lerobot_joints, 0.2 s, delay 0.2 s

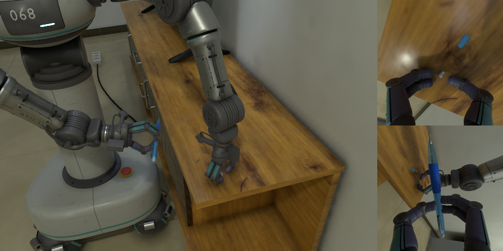R joints 79 -14 39 74 -63 40 -12, 304 198 109, 24 95 -21, 11 18 98, 3, tips 0 -9 84, 8 5 85, -8 5 85. L joints 94 24 0 70 -6 -23 -79, 344 323 -1, 0 0 -100, -49 87 0, 19, tips 0 16 84, 8 -15 84, -8 -14 85. Torso joints 30. Camera 809 145 493, -80 18 -58, 26 96 -6
{"right_j1.pos": 79.5, "right_j2.pos": -14.0, "right_j3.pos": 38.7, "right_j4.pos": 73.9, "right_j5.pos": -63.0, "right_j6.pos": 39.6, "right_j7.pos": -11.9, "right_grip.pos": 4, "right_thumb_x.pos": 0.0, "right_thumb_y.pos": -9.0, "right_thumb_z.pos": 83.9, "right_index_x.pos": 7.6, "right_index_y.pos": 5.2, "right_index_z.pos": 84.6, "right_middle_x.pos": -7.6, "right_middle_y.pos": 5.3, "right_middle_z.pos": 84.6, "left_j1.pos": 94.3, "left_j2.pos": 24.3, "left_j3.pos": 0.3, "left_j4.pos": 70.5, "left_j5.pos": -5.7, "left_j6.pos": -23.5, "left_j7.pos": -79.5, "left_grip.pos": 22, "left_thumb_x.pos": 0.0, "left_thumb_y.pos": 15.5, "left_thumb_z.pos": 83.7, "left_index_x.pos": 7.6, "left_index_y.pos": -14.9, "left_index_z.pos": 84.4, "left_middle_x.pos": -7.6, "left_middle_y.pos": -14.0, "left_middle_z.pos": 84.6, "t1.pos": 30.3}

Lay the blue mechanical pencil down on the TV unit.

{"right_j1.pos": 79.5, "right_j2.pos": -14.0, "right_j3.pos": 38.7, "right_j4.pos": 73.9, "right_j5.pos": -63.1, "right_j6.pos": 39.7, "right_j7.pos": -11.8, "right_grip.pos": 0, "right_thumb_x.pos": 0.0, "right_thumb_y.pos": 10.1, "right_thumb_z.pos": 69.9, "right_index_x.pos": 7.6, "right_index_y.pos": -12.8, "right_index_z.pos": 64.7, "right_middle_x.pos": -7.6, "right_middle_y.pos": -12.7, "right_middle_z.pos": 67.6, "left_j1.pos": 97.5, "left_j2.pos": 24.3, "left_j3.pos": -0.9, "left_j4.pos": 73.4, "left_j5.pos": -6.1, "left_j6.pos": -23.4, "left_j7.pos": -79.2, "left_grip.pos": 23, "left_thumb_x.pos": 0.0, "left_thumb_y.pos": 15.3, "left_thumb_z.pos": 83.8, "left_index_x.pos": 7.6, "left_index_y.pos": -15.2, "left_index_z.pos": 84.1, "left_middle_x.pos": -7.6, "left_middle_y.pos": -14.3, "left_middle_z.pos": 84.4, "t1.pos": 30.3}
